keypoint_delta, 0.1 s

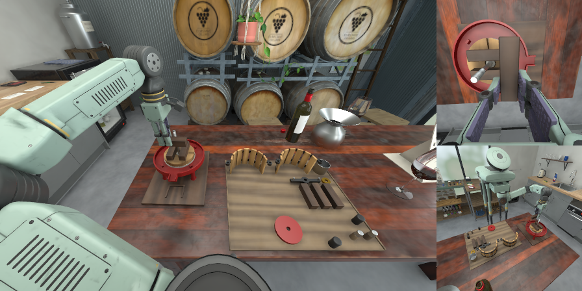R -188 321 423, 1 100 0, -6 0 -100, 27. Base. Head 0 40. Camera 555, 0 64 77, 100 0 0

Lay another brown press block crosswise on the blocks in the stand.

R492516501496500491500500513
